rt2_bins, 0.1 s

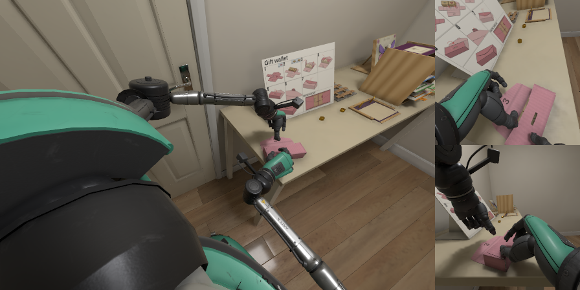R 491 163 53, 74 41 -53, 67 -55 50, 5, tips 16 32 124, 16 62 126, 6 44 75, -9 40 66, -22 39 60. L 584 197 57, -2 -38 -92, -97 -22 11, 42, tips 16 -8 118, 15 -86 121, 7 -43 75, -10 -40 66, -21 -39 60. Base. Head 45 45. Camera 101 57 514, 43 50 -75, 70 -71 -7

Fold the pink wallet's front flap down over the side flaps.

0 128 128 128 128 128 128 220 127 128 128 128 128 128 128 128 128 128 128 128 128 128 128 129 130 125 130 129 143 160 129 127 126 129 129 126 128 128 128 128 128 128 128 128 128 128 128 128 128 128
